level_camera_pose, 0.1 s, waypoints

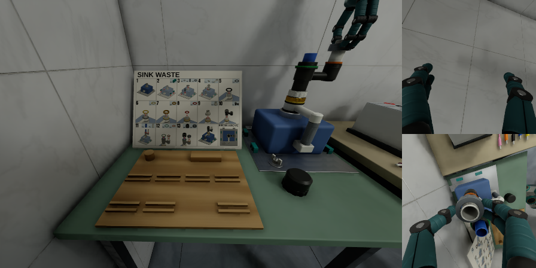R 420 -47 480, 0 100 1, -25 1 -97, 45, tips 0 -31 145, 12 30 147, -12 31 146. L -145 -617 117, -77 10 63, 20 97 10, 126, tips 0 75 145, 12 -74 147, -12 -74 147. Base. Head -27 29. Camera 284, 0 48 88, 100 0 0
R605488370500600501475501403045t500500500i500500500m500500500 L464346279423510563520597510126t500500500i500500500m500500500 B500500500 E500500

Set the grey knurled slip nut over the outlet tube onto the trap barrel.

R605492370500600501475501403031t500514496i500489498m500488497 E503499
